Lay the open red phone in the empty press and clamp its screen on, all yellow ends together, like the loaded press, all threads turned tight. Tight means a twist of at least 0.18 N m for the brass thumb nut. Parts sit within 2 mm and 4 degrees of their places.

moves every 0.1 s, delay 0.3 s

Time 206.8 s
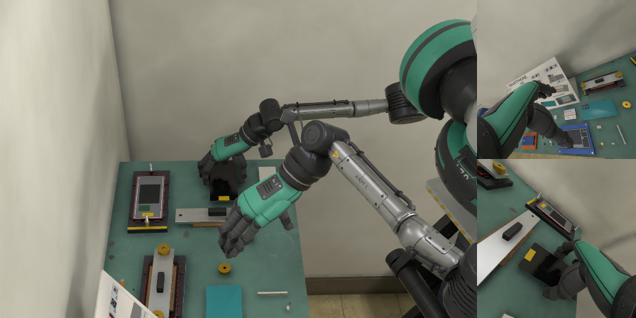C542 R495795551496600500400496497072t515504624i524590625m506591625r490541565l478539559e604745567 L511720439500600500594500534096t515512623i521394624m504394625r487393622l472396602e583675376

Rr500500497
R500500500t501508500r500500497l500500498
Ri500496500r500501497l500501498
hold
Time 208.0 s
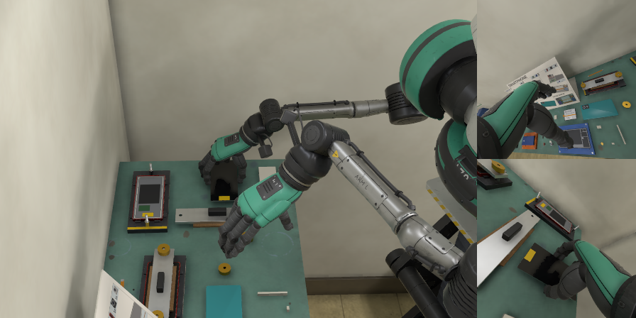C542 R496795551496600500400496497065t515507624i524587625m506587625r490542558l479541553e605746567 L511720439500600500594500534096t515512623i521394624m504394625r487393622l472396602e583675376

R498490499
R495478498
R487463495
R478456491500499500500
R461465485
R447482480
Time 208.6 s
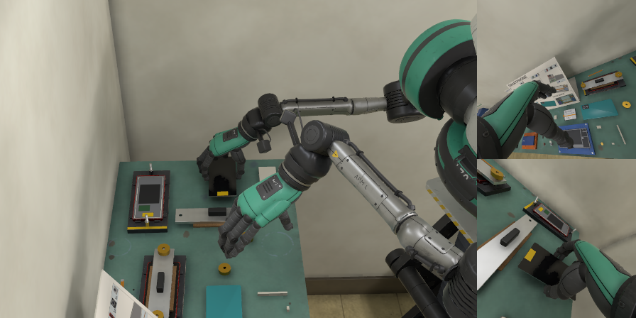C542 R495791551496600500400496497064t515508624i524587625m506587625r490542558l479541553e603745568 L511720439501600500594500534096t515512623i521394624m504394625r487393622l472396602e583675376

R440493477
R439498477
R442501478
R449504480
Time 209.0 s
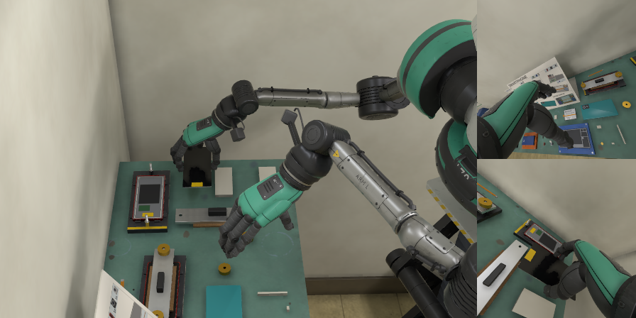C542 R479778545496600500400496496064t515508624i524587625m506587625r490542558l479541553e586743567 L511720439500600500594500534096t515512623i521394624m504394625r487393622l472396602e583675376

R465510486500499502500
R481515492
R493512497
hold
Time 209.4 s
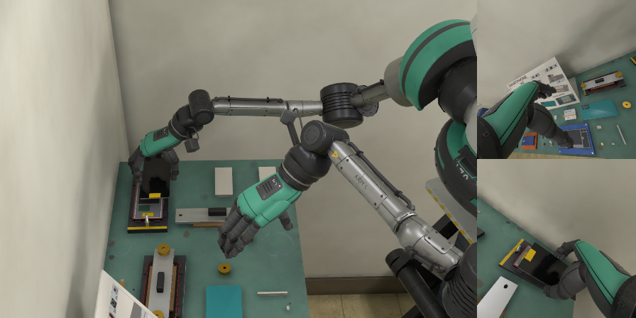C542 R453778535497600500400497496064t515508624i524587625m506587625r490542558l479541553e563739555 L511720439500600500594500534096t515512623i521394624m504394625r487393622l472396602e583675376

R501501500
hold
hold
hold
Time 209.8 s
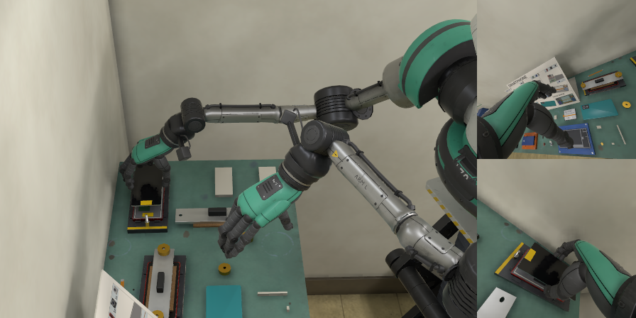C542 R450782533496600500400496495064t515508624i524587625m506587625r490542558l479541553e559738550 L511720439500600500594500534096t515512623i521394624m504394625r487393622l472396602e583675376

R500504499505500501500
R500509499510500502500
R500512499511500503500
R500513499509500503500
R501513499506500501500
